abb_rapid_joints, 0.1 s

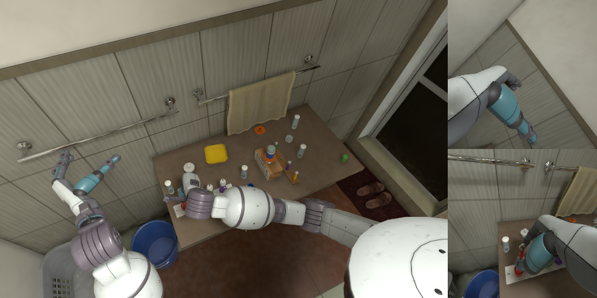R joints 55 4 -60 102 -5 -96 99, 661 208 161, 22 37 -90, 85 -53 -1, 16, tips 21 33 153, 23 84 155, 9 55 89. L joints 35 20 23 132 24 -68 88, 680 406 525, 85 -52 -10, -52 -86 3, 119, tips 21 13 152, 30 -130 154, 6 -130 154. Torso joints 506. Base. Camera 176 224 1106, 53 -23 -82, -42 -91 -2
T_ROB_R: MoveAbsJ [55.2,3.6,-59.6,102.1,-5.4,-96.4,98.9], vmax, fine, tool0;
T_ROB_R: g_MoveTo 16.0;
T_ROB_R: Set_thumb [21.0,32.9,153.0];
T_ROB_R: Set_index [23.0,83.7,154.8];
T_ROB_R: Set_middle [9.0,54.9,88.8];
T_ROB_L: MoveAbsJ [35.0,19.6,22.8,132.5,24.3,-68.3,88.4], vmax, fine, tool0;
T_ROB_L: g_MoveTo 119.0;
T_ROB_L: Set_thumb [21.4,13.5,151.9];
T_ROB_L: Set_index [29.9,-129.6,153.6];
T_ROB_L: Set_middle [5.8,-130.1,154.5];
Set_torso [505.5];
Set_base [0.0,0.0,0.0];

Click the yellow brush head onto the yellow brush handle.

T_ROB_R: MoveAbsJ [55.2,3.6,-59.6,102.5,-5.4,-96.7,98.8], vmax, fine, tool0;
T_ROB_R: g_MoveTo 15.7;
T_ROB_R: Set_thumb [21.0,33.0,153.0];
T_ROB_R: Set_index [22.6,83.8,154.7];
T_ROB_R: Set_middle [8.0,54.8,91.6];
